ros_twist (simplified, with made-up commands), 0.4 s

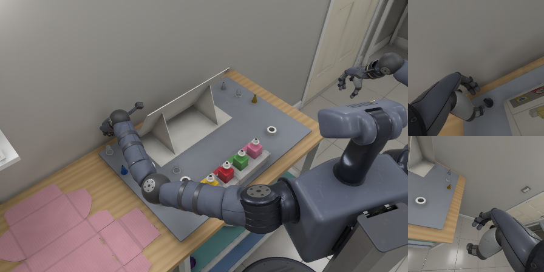R 490 -350 1112, 0 0 -100, 100 9 0, 41, tips 15 19 124, 24 75 126, 6 75 126, -10 40 66, -21 39 59. L 689 549 941, 6 -10 -99, -87 -49 -1, 32, tips 15 -23 125, 24 -71 125, 6 -70 125, -10 -41 65, -22 -40 59. Base. Camera -324 512 1985, 64 -21 -74, -31 -95 1

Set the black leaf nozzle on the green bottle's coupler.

right_twist: {linear: {x: 0.000, y: 0.000, z: 0.000}, angular: {x: 0.00, y: 0.00, z: 0.00}}
right_gripper: {position: 0.041}
right_thumb: {thumb_x: 0.000, thumb_y: 0.000, thumb_z: 0.000}
right_index: {index_x: 0.000, index_y: 0.000, index_z: 0.000}
right_middle: {middle_x: 0.000, middle_y: 0.000, middle_z: 0.000}
right_ring: {ring_x: 0.000, ring_y: 0.000, ring_z: 0.000}
right_little: {little_x: 0.000, little_y: 0.000, little_z: 0.000}
left_twist: {linear: {x: 0.006, y: -0.013, z: -0.073}, angular: {x: 0.00, y: 0.00, z: 0.00}}
left_gripper: {position: 0.026}
left_thumb: {thumb_x: 0.000, thumb_y: -0.007, thumb_z: -0.001}
left_index: {index_x: 0.000, index_y: 0.003, index_z: 0.000}
left_middle: {middle_x: 0.000, middle_y: 0.003, middle_z: 0.000}
left_ring: {ring_x: 0.000, ring_y: 0.000, ring_z: 0.000}
left_little: {little_x: 0.000, little_y: 0.000, little_z: 0.000}
cmd_vel: {linear: {x: 0.000, y: 0.000}, angular: {z: 0.000}}
